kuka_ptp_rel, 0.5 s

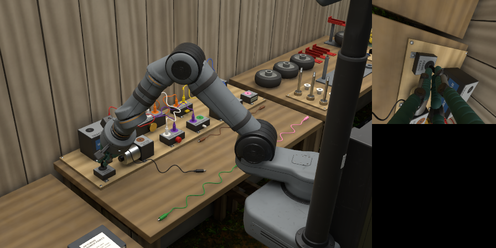R joints -24 -7 37 109 -84 21 129, 680 245 74, 57 -1 -82, 41 87 27, 9. Torso joints 722. Base. Camera -398 932 937, 61 -61 -50, -70 -71 1

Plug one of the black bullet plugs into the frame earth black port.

PTP_REL {A1 0.59, A2 -0.55, A3 3.48, A4 -1.51, A5 -2.78, A6 -0.48, A7 3.36}
GRIP(0.5)
